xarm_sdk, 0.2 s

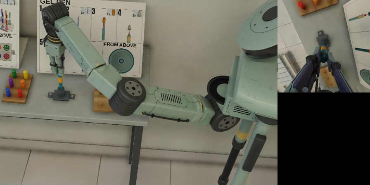R 821 -12 149, 0 0 -100, -8 -100 0, 14. Camera 313 1101 1341, 12 -67 -73, -96 -26 7
arm.set_servo_cartesian([821.3, -12.4, 149.3, 179.8, 0.1, -4.8])
arm.set_gripper_position(102)

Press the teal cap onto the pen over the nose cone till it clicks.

arm.set_servo_cartesian([821.7, -12.3, 148.5, 179.8, -0.2, -4.8])
arm.set_gripper_position(0)
